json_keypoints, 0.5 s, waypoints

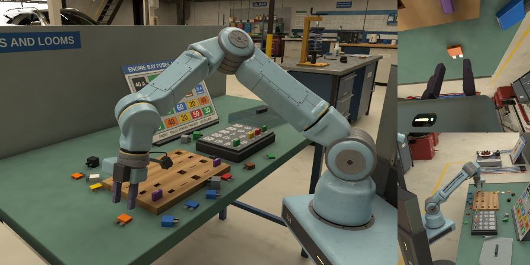R 620 44 52, 15 15 -98, -72 70 -1, 36. Base. Camera 576 676 429, -16 -93 -33, -99 17 0
{"arm": {"points": [602.3, 26.3, 168.9, 640.4, 24.3, 51.7, 600.1, 63.4, 51.4]}, "base": [0.0, 0.0, 0.000]}

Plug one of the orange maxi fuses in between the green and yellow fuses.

{"arm": {"points": [605.3, 31.2, 132.1, 643.3, 28.5, 14.9, 603.7, 68.4, 14.6]}, "base": [-0.1, -0.2, 0.000]}
